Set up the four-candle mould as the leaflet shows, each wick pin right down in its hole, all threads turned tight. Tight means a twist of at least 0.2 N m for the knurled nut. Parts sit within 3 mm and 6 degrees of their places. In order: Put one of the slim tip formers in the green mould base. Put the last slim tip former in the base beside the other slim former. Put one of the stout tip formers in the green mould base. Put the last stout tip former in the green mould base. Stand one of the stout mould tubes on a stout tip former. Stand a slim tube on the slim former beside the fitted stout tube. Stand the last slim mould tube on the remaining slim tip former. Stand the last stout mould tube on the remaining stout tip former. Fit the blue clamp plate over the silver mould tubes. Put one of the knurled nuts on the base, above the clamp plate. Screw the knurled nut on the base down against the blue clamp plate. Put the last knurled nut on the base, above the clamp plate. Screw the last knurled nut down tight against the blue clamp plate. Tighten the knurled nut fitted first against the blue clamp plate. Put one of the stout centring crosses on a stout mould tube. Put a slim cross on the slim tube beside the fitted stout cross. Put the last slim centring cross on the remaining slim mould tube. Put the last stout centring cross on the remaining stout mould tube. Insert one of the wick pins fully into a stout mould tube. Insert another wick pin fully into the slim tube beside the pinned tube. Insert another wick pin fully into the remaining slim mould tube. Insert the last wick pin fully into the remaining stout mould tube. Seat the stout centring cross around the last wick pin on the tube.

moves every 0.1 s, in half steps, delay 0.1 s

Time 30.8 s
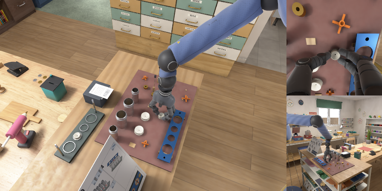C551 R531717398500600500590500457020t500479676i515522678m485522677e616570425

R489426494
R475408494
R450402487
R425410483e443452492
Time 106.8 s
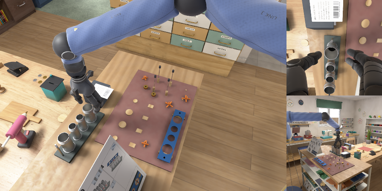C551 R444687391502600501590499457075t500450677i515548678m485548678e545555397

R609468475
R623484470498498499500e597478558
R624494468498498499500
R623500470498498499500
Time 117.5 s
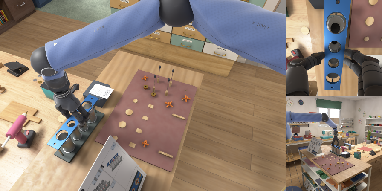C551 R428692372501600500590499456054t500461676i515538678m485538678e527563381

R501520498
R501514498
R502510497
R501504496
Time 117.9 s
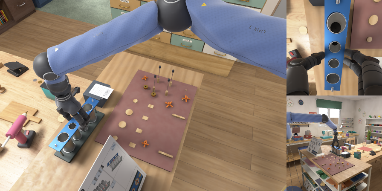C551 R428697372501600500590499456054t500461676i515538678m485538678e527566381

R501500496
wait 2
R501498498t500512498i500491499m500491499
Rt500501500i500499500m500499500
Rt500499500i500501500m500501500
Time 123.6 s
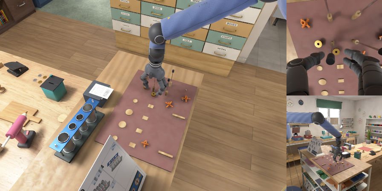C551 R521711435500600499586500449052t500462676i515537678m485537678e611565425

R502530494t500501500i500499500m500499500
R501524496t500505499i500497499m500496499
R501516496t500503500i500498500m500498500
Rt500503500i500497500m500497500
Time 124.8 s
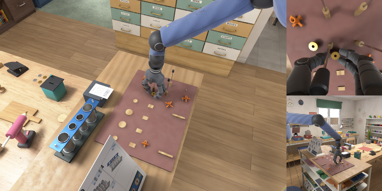C551 R521718435500600500586500449019t500479677i515520678m485520678e610568424

Rt500505497i500497498m500496498
Rt500510495i500494497m500492496
Rt500512495i500492497m500491496
Ri500492497m500490497
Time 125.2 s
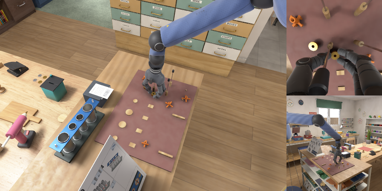C551 R521718435500600500586500449016t500480675i515519677m485519678e610568424

Rt500511496i500492497
hold
hold
R500478497e497492500
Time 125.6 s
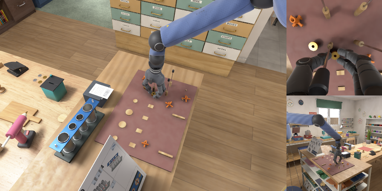C551 R521718435500600500586500449015t500481675i515518677m485519678e610568424

R500456497e502476501
R495428494
R489408492500496500500
R474394485500476500500t500512496i500491497m500489496
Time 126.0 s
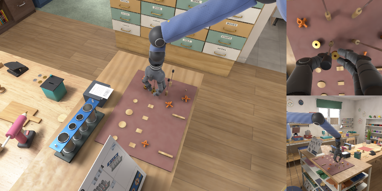C551 R520708434500600501586501449015t500481675i515518677m485519678e612560425

R456386479498454499500e475432494
R435392471500438497500e447432487
R418400463501430498500e424434481
R407418457501428498500
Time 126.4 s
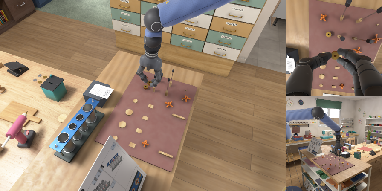C551 R510685430499600500598501482015t500481676i515518677m485519678e604545422

R403432456500426497500
R397444454500424497500
R392454454500424500500
R392462454502424501500e404496465
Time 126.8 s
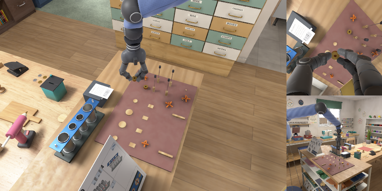C551 R488672421500600500593500536015t500481676i515518677m485519678e583536415

R391464452502424501500e400500460
R389468448500424500500
R389470448500426500500
R392478451502434501500
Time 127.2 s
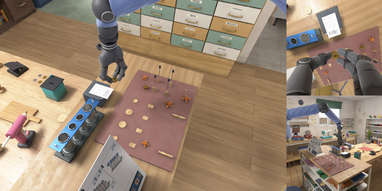C551 R465666411500600500559500581015t500481676i515518677m485519678e562533404

R400490457502444501500
R421510465502456501500
R445530473502466501500
R471550485502480501500
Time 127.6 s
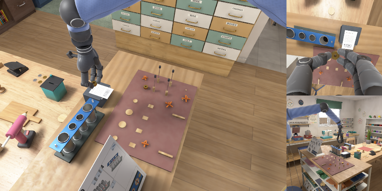C551 R445666403501600500525500597015t500481676i515518677m485519678e545534393

R488560493502492501500
R495548496
R501530496
R501512496
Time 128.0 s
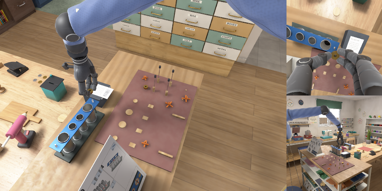C551 R442678402501600500518500598015t500481676i515518677m485519678e541541392

hold
R501498496
hold
hold
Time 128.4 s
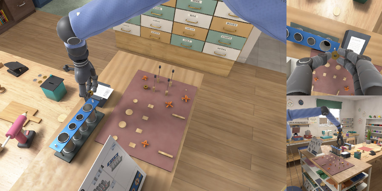C551 R442679401500600500518500598015t500481676i515518677m485519678e541541392

hold
hold
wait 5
R500514497
R500530497499498502500i500492497m500488495
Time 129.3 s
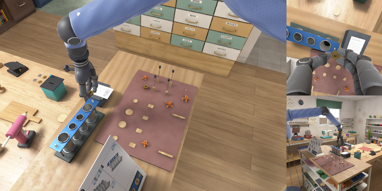C551 R442680402500600500518500598015t500481676i515518677m485519678e541542392

R501540496
R501536498500500500500
R501530496
R501522496
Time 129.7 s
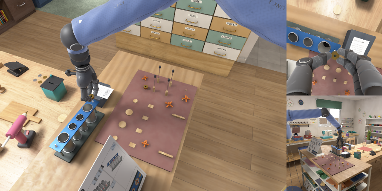C551 R442688402500600500518500598015t500481676i515518677m485518677e539548391

R501514496
R501512496
R501506496
R500502497
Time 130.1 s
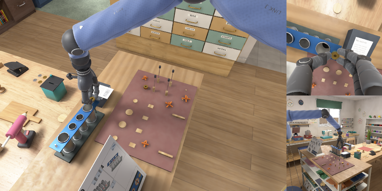C551 R442692402500600500518500598015t500481676i515518677m485518677e539550391

hold
hold
R501500496500530500500
R500500497500564500500
R500500497500590500500
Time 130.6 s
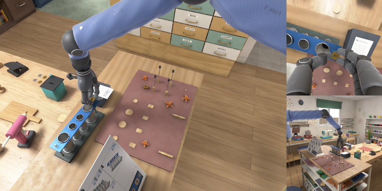C551 R442692402500600500532500595015t500481676i515518677m485518677e540553392

R500500497499604502500
R500500497499610502500
R498500499500610500500
R498500499498610499500
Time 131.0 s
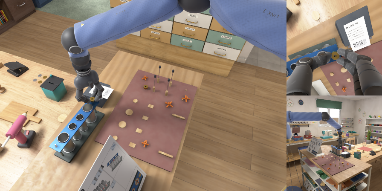C551 R442692402499600500588501547015t500481676i515518677m485518677e543562395

R501500498500608500500
R501500498500598500500
R501500498500584500500e498530496
R501500498500554500500
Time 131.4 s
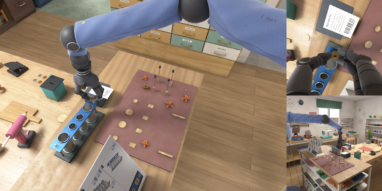C551 R442692402500600500597500476015t500481676i515518677m485518677e545569397

R501500496500522500500
R501500496t500512495i500493498
hold
Rt500510496i500494499m500490497
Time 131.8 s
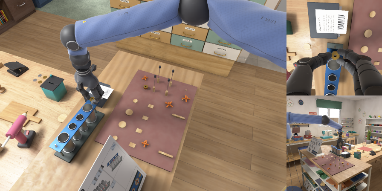C551 R442692403500600500592500460015t500481676i515519677m485518677e545569397

Rt500504499i500497500m500496499
Rt500499500i500500499m500501500
Rt500498500i500502500m500502500
Rt500497500i500503500m500503500
Ri500503500
Rt500498500
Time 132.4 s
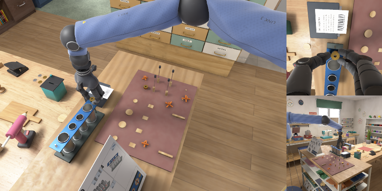C551 R442692403500600500592500460022t500477676i515522677m485522677e545570396

Rt500498500
Rt500498500i500501500m500501500
Rt500498500i500501500m500502500
Ri500502501
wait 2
R501480496
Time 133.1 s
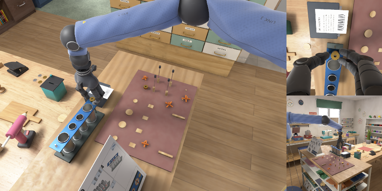C551 R442692403500600500592500460027t500474676i515524678m485524678e545570397

R501466496e492478497
R501470498e494478495
hold
hold
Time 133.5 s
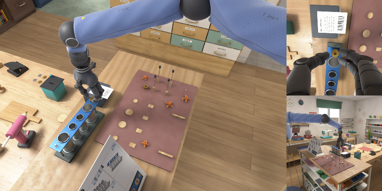C551 R442687403500600500592501460027t500474676i515524678m485524678e545565397

hold
hold
hold
R498496496t500507500i500492500m500493500
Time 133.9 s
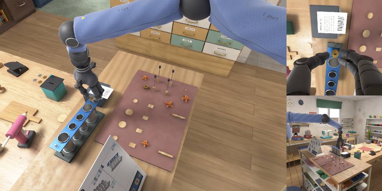C551 R442688403500600500592500460027t500475676i515524678m485524678e545565397

R498494496t500501500i500498500m500499500
Rt500508498i500493498m500494499
R500496497t500504501i500495500m500496501
Rt500503501
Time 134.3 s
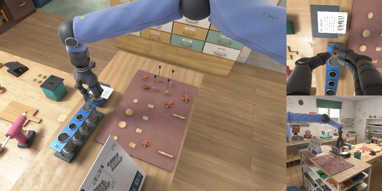C551 R441687403500600500592500460014t500481676i515518677m485519677e545565397

Rt500503501i500497501m500496501
Rt500505499i500497499m500496499
R501500496t500513495i500491496m500490496
R501508496t500502499i500498499m500497499
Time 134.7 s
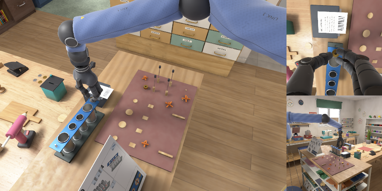C551 R441688403500600500592500460002t500488675i515512677m485513677e545565397

R501516498500506500500t500497501i500502501m500501501
R501512498500530500500t500494503
R501510498500560500500i500504503m500504503
R503510500500584500500i500505503m500505503
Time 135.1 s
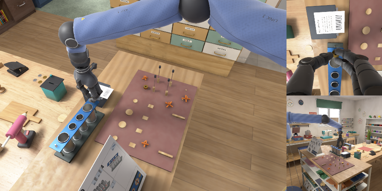C551 R441689403500600500581500441003t500485676i515510676m485510676e545568397

R503510500500598500500m500506503
R504512498499606502500i500506503m500506503
R504512498499606502500i500507504m500507503
R504512495500604500500i500508504e501536496
